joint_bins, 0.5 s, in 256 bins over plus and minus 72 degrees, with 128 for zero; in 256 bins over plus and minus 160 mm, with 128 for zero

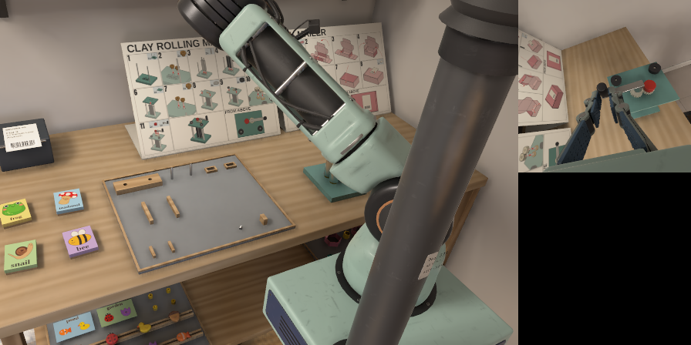R joints -38 57 -67 91 8 52 79, 548 -231 225, -7 -70 -71, -100 10 0, 17. Torso joints 416. Base. Camera -280 430 698, 70 -43 -57, -47 -88 9

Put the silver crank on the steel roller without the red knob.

128 129 129 129 129 127 129 1 128 128 128 128
